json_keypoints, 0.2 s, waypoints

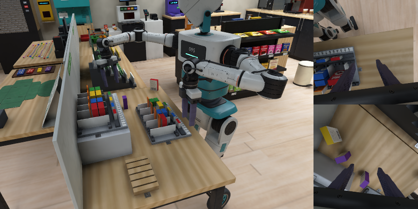R 486 -389 148, -3 13 -99, -97 -23 0, 76. L 355 238 156, 1 0 -100, 24 97 0, 67. Base. Camera 912 887 706, -45 -75 -49, -85 53 -3
{"right": {"points": [490.2, -404.4, 267.3, 532.8, -378.3, 148.1, 439.5, -399.9, 148.5]}, "left": {"points": [354.4, 238.7, 275.7, 365.9, 280.1, 155.6, 344.8, 196.2, 155.8]}, "base": [0.0, 0.0, 0.000]}

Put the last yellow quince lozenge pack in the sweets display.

{"right": {"points": [536.4, -437.8, 254.7, 594.4, -417.9, 141.0, 503.8, -386.9, 140.5]}, "left": {"points": [332.0, 332.7, 281.1, 342.0, 374.2, 160.9, 321.1, 290.3, 161.3]}, "base": [0.1, 0.1, 0.001]}
